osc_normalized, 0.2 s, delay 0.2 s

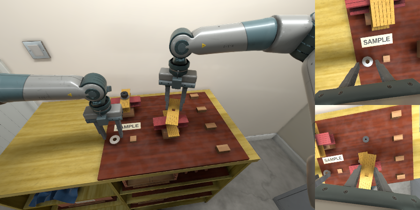R 536 -135 176, 0 0 -100, -31 -95 0, 48. L 499 143 68, 0 0 -100, 0 -100 0, 62. Base. Camera 139 -10 558, 73 -10 -67, -13 -99 0

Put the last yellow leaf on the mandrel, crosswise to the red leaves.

[0.002, 0.010, -0.036, 0.006, 0.002, 0.134, 0.27, 0.000, 0.000, 0.000, 0.000, 0.000, 0.000, 0.04, 0.000, 0.000, 0.000]
